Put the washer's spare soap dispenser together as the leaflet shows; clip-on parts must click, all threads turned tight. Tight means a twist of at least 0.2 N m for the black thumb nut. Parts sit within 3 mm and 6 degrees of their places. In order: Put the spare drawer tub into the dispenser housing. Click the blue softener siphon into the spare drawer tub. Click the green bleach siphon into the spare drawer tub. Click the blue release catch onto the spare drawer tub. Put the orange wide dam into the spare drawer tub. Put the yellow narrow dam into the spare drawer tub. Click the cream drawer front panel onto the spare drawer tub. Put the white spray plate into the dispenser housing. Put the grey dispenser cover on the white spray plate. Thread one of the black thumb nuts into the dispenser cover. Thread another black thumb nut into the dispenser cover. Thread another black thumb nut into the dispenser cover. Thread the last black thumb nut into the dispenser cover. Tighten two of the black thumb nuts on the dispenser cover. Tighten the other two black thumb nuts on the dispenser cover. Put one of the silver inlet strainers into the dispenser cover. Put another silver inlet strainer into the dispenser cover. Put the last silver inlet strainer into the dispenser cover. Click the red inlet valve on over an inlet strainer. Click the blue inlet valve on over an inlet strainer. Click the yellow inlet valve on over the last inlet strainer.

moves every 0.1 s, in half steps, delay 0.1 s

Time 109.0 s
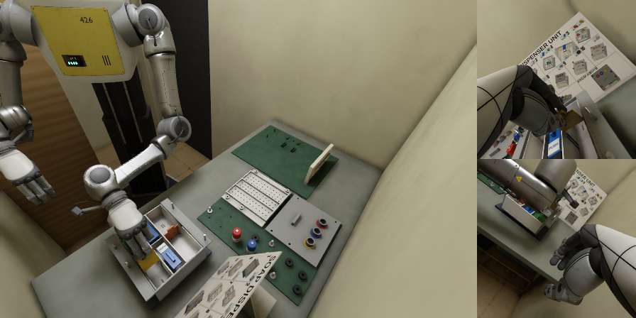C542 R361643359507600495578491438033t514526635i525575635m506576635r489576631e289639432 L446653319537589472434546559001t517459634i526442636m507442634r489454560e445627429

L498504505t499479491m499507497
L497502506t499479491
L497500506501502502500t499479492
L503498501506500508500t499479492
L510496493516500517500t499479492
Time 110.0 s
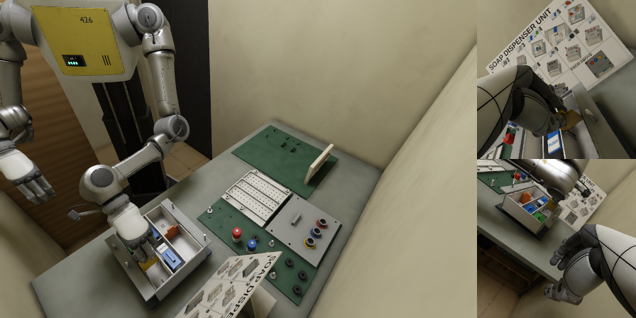C542 R361643359507600495578491438033t514526635i525575635m506576635r489576631e289639432 L448653317516598493426517565000t517459634i526442635m507442635r489454560e449619420

L511510494512500514500t499479492
L504512500t499479492
Lt499479492
Lt498479492
Lt498479492
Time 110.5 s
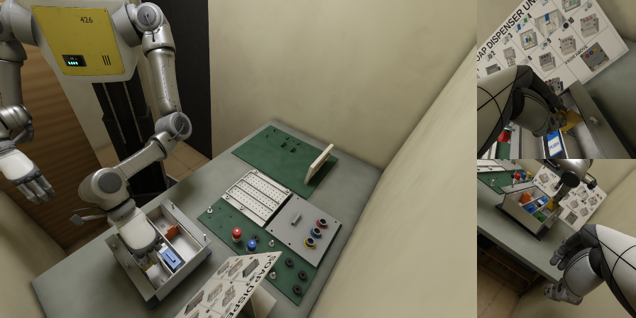C542 R361643359507600495578491438033t514526635i525575635m506576635r489576631e289639432 L450654316507600500425505566000t517459634i526442635m507442635r489454560e451617417

Lt498479492
L501508502t498479492
L499504503t498479492
L499494503t498479492
L499480503t498479492
L500470504t498479492
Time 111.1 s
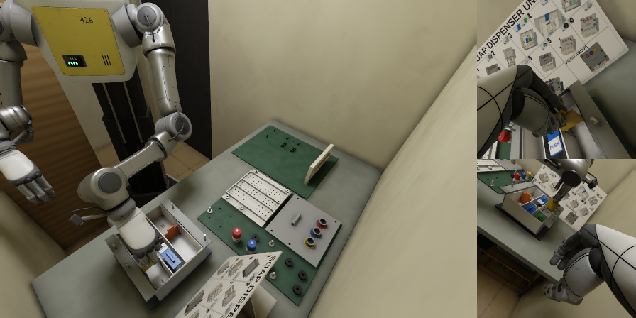C542 R361643359507600495578491438033t514526635i525575635m506576635r489576631e289639432 L450652315507600501425505566001t517459634i526442635m507441635r489454560e451617417

L499470507496504497500t498479492
L498482508490510494500t498479492
L497494511485518490500t498479492
L496500514482524487500t498479492
L495500516479526486500t498479492
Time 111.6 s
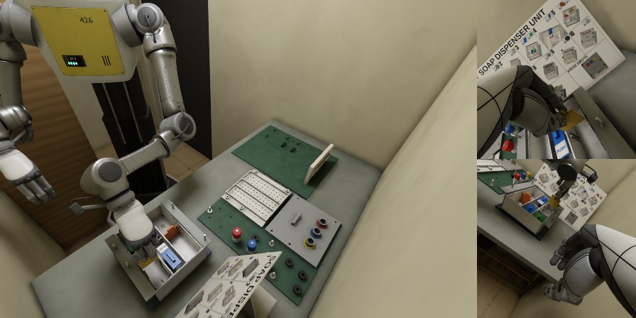C542 R361643359507600495578491438033t514526635i525575635m506576635r489576631e288639432 L449648317513599490434516574001t517459634i526442635m507441635r489454560e455620423

L495500516478524484500t498479492m499508496e539518547
L495502516478524484500t498479492
L495502516479526486500t498479492
L495504516477526487500t498479492m500508496
L496502514480522488500t498479492
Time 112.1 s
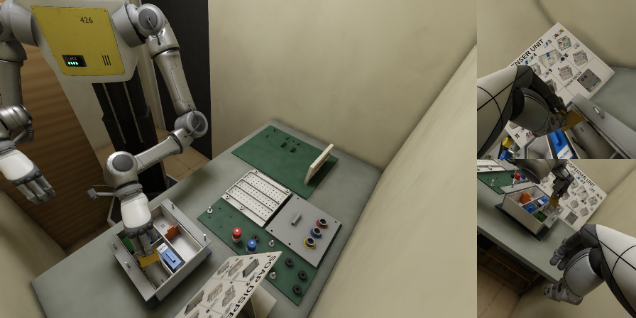C542 R361643359507600495578491438033t514526635i525575635m506576635r489576631e289639432 L448648320522592467456539581001t517459634i526442635m506441635r489454560e465624436

L497502511486516491500t497479492
L498500505494508497500t497479492
L499500503497504499500t497479492
Lt497479492
Lt497479492
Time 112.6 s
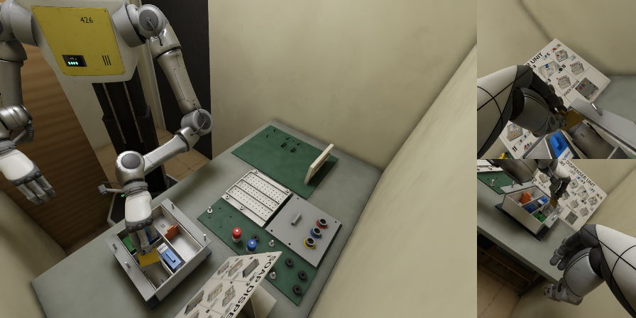C542 R361643359507600495578491438033t514526635i525575635m506576635r489576631e289639432 L448649320522589460465546581001t517459634i526442635m507441635r489454560e468625440

Lt497479492
L501500502t497479492
L502506499500498500500t497479492
L502512499501496502500t497479492
L498514501501496502500t497479492
L496512500500488500500t497479492
L495508498499476498500t497479492
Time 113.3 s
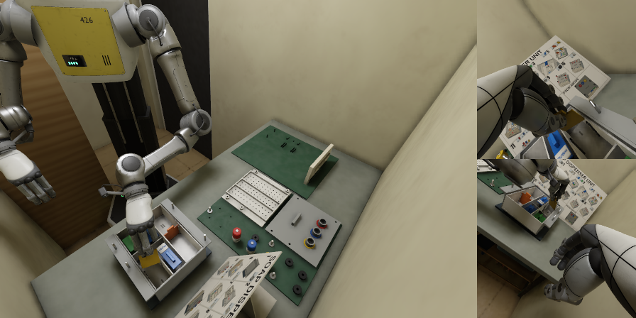C542 R361643359507600495578491438033t514526635i525575635m506576635r489576631e289639432 L448652320523589461462545581001t517459634i526442635m507441635r489454560e465626439

L492502498500466500500t497479492e445504466
L490500498500462500500t497479492
L491498496500462500500t497479492
L491500496500460500500t497479492
L494500497501470497500t497479492
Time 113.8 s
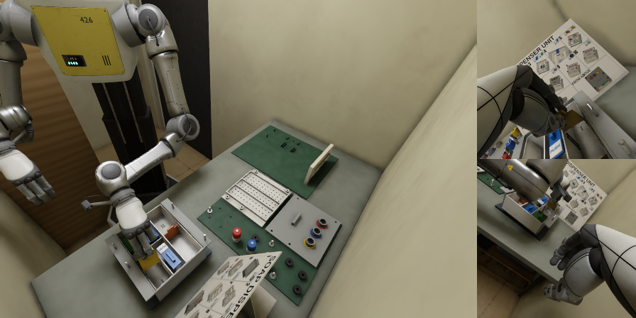C542 R361643359507600495578491438033t514526635i525575635m506576635r489576631e289639432 L447653319533589469439545565001t517459634i526442635m507441635r489454560e450627430

L496502502501484497500t497479492
L497502504t497479492
L497504506t497479492
Lt497479492
L498500505501500502500t497479492
